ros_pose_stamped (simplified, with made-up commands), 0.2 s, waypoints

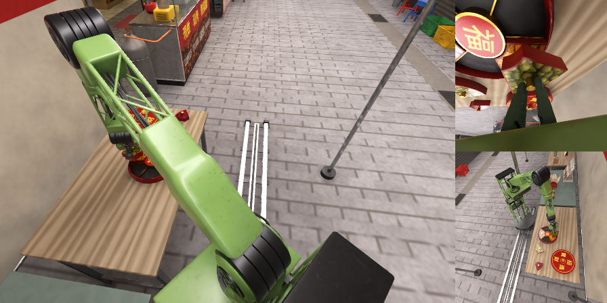R 930 -32 914, 47 -16 -87, 32 95 0, 17. Base. Camera -3 140 1782, 48 -46 -75, -69 -72 0
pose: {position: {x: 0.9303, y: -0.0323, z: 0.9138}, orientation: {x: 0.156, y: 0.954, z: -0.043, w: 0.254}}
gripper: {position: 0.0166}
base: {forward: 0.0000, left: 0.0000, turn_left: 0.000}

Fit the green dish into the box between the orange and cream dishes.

pose: {position: {x: 0.9249, y: -0.0521, z: 0.9139}, orientation: {x: 0.237, y: 0.937, z: -0.064, w: 0.250}}
gripper: {position: 0.0000}
base: {forward: -0.0001, left: 0.0002, turn_left: 0.000}
